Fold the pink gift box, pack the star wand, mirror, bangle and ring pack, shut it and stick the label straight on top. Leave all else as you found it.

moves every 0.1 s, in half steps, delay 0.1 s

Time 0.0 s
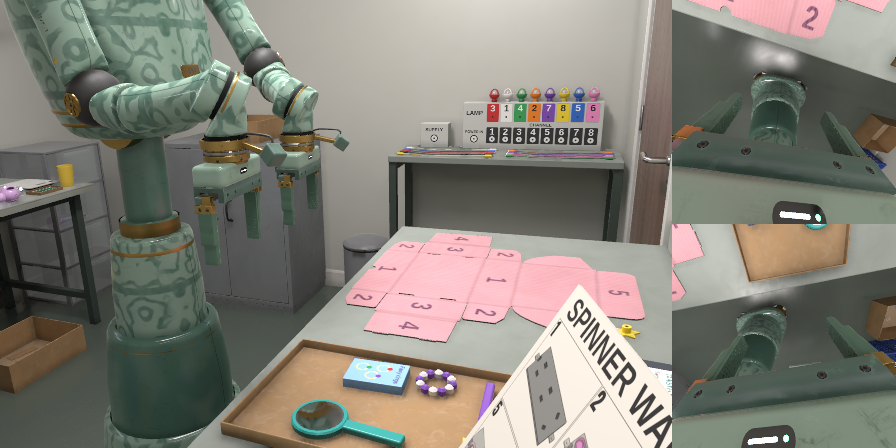C516 R459564451500600500468500405110e398511492 L476574526500600499467499406110e455504593

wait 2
R502500496497494500500
R506500489493486498500
R512498484486478496500
R518498478482470495500
R525496474478462496500e494502487
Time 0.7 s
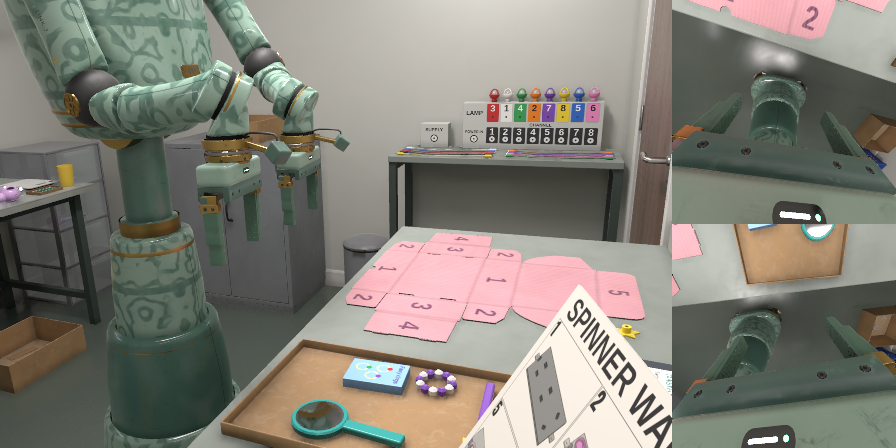C516 R460564449502600495477495403110e398511491 L476574526500600499467499406110e455504593

R533494471473452494500e492502483
R541492468468444494500e491502487
R551488470462438494500e489502485
R561482475459430494500
R568478482455424495500
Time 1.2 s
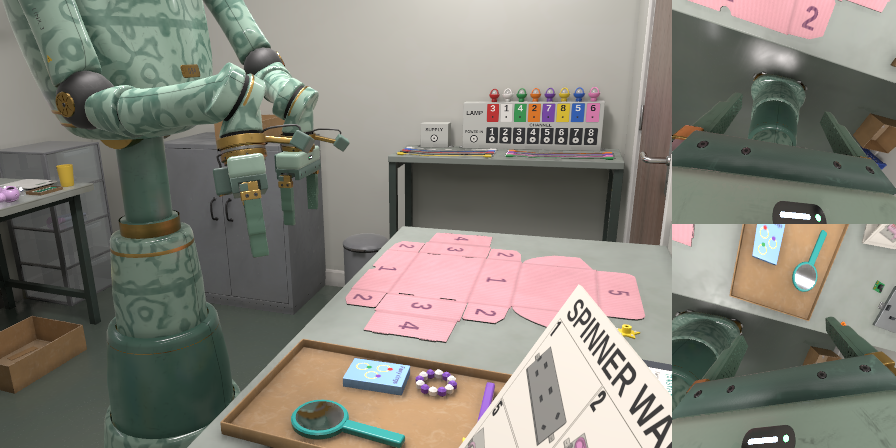C516 R470563441515594471523468408110e396512487 L476574526500600499467499406110e455504593

R575474494451418493500
R580470509446414494500
R584468527442412493500
R585468547440408493500
R585462571431402492500e486498475
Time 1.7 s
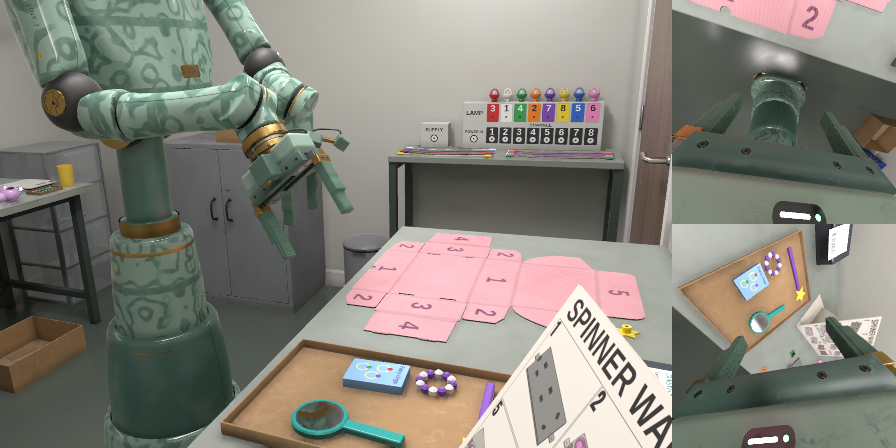C516 R492555441550573454572435474110e393512482 L476574526500600499467499406110e455504593

R601444603410394492500e506494476
R612428636384390491500e528490472
R603430663369388489500
R577450678358386488500
R541484681349386485500
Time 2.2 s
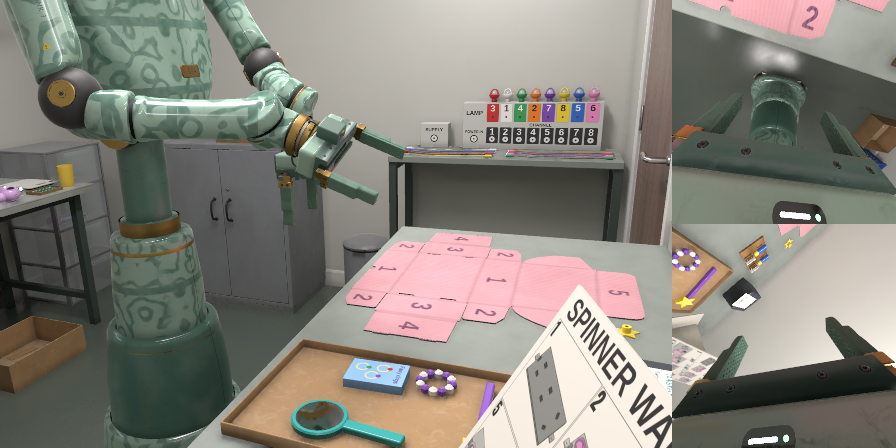C516 R519540472591533477533472590110e398510474 L476574526500600499467499406110e455504593

R501526671347384482500
R476548650352382479500
R475538616376388479500e566452454
R483522574402402486500e571446463
R484524536414414497500e568444471
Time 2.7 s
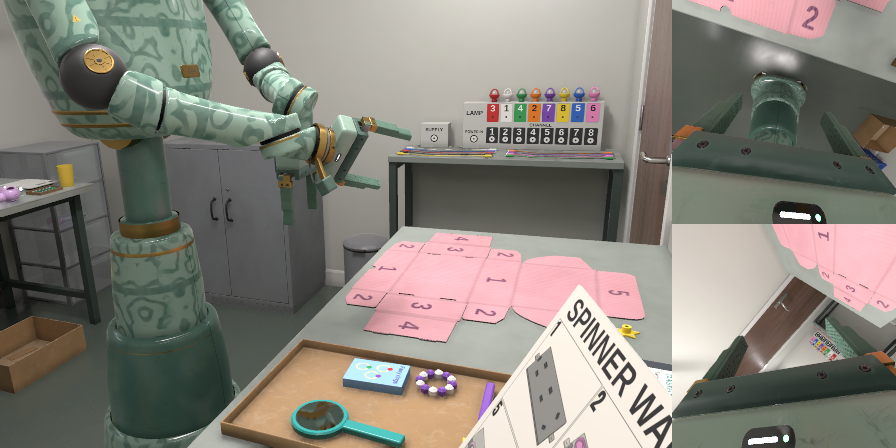C516 R521545514585530543455585529110e412501464 L476574526500600499467499406110e455504593

R472542501423426510500e561444475
R452558473435438523500e555446477
R439564447443452535500e548446478
R440556422446462538500e541448482
R447542402446470535500e536450484
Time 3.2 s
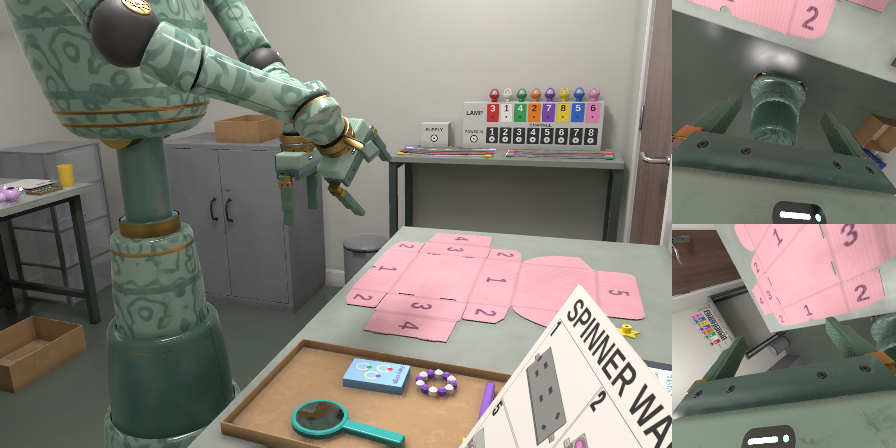C516 R511558513542574553456567441110e427487457 L476574526500600499467499406110e455504593

R455528393450478531500e530452486
R462514389453484529500e526456490
R470502395458486525500e523462493
R477494408465490521500e519468494
R483490424471494515500e514474495
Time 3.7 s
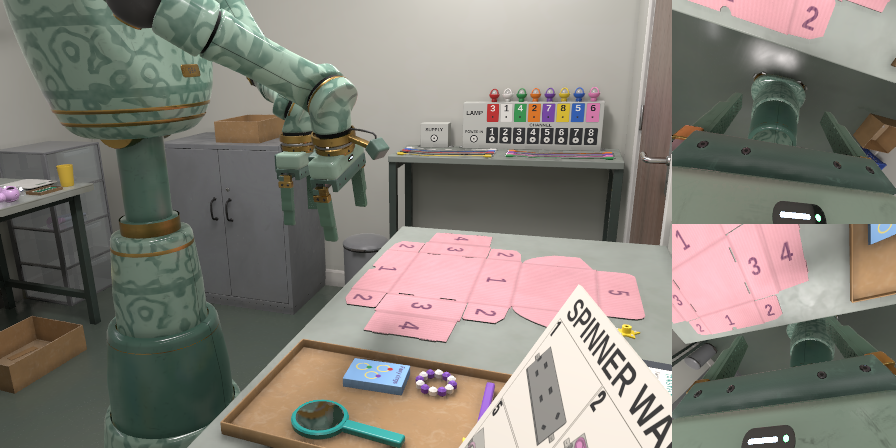C516 R499566485510598518458520411110e435475453 L476574526500600499467499406110e455504593

R488490441478496512500e509482498
R492492461485498508500e507486499
R497494481
hold
hold
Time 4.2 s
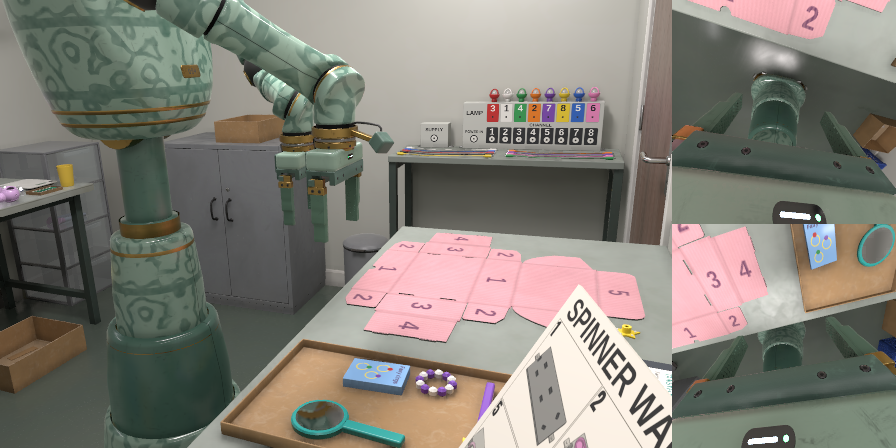C516 R496564470500600500461500408110e437470452 L476574526500600499467499406110e455504593

hold
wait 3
R497498503
hold
R500500500
hold
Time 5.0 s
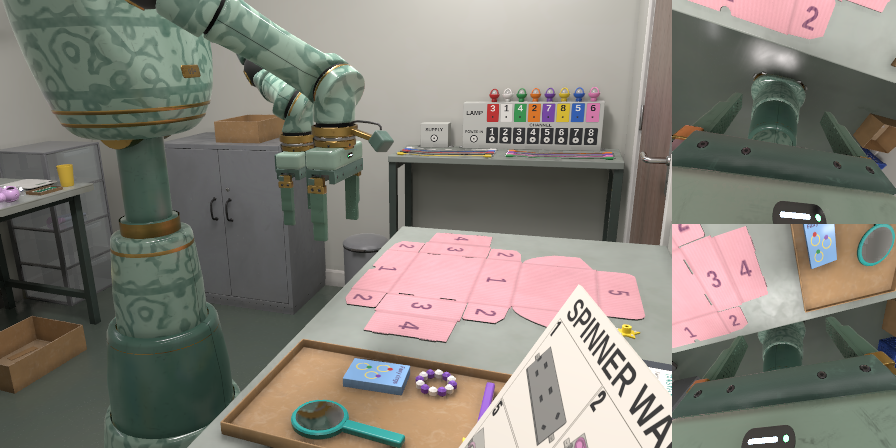C516 R496564471500600500461500408110e437470452 L476574526500600499467499406110e455504593

hold
B502501500
B506503500
B510506501
B514508501
